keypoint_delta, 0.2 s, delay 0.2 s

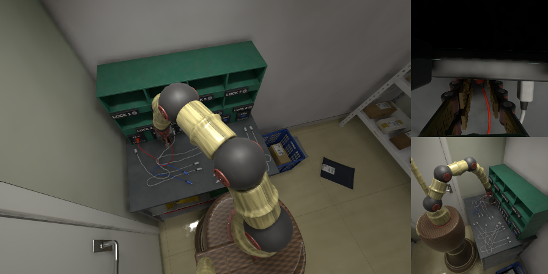R -234 1000 551, -8 98 21, 94 0 33, 25. Base. Camera 1825, 0 87 50, 100 0 0

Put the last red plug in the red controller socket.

R500501500523500508476500491 B500500500
